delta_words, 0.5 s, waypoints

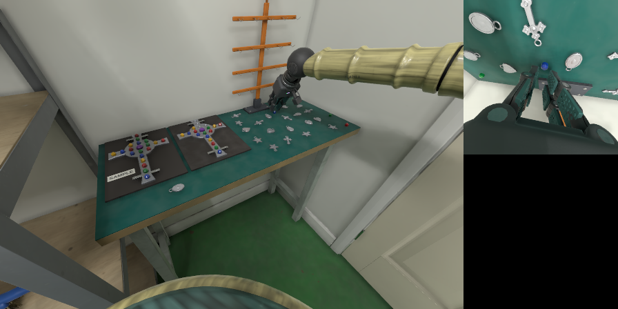R 190 327 738, -13 83 54, -97 1 -24, 20. Camera 368, 0 64 77, 100 0 0

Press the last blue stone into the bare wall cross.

R left 1 down 7 away 3
